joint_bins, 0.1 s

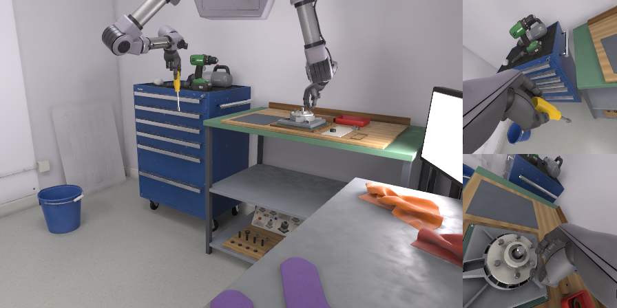R joints -5 18 103 36 -65 -32, 437 -305 952, 0 0 -100, 84 55 0, 31, tips 15 24 124, 23 70 125, 5 70 125, -11 40 66, -27 37 59. L joints -36 40 139 7 -67 44, 321 361 1088, 0 0 -100, -98 -17 0, 20, tips 14 -28 124, 22 -63 125, 5 -63 125, -12 -43 56, -28 -40 50. Torso joints 663. Base. Camera -1446 -301 1243, 94 20 -29, 21 -98 1

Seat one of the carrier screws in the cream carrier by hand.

128 127 125 128 130 126 84 128 128 128 128 128 128 128 128 128 128 128 128 128 128 128 128 128 128 128 128 128 15 128 128 128 128 128 128 128 128 128 128 128 128 128 128 128 128 128 128 128
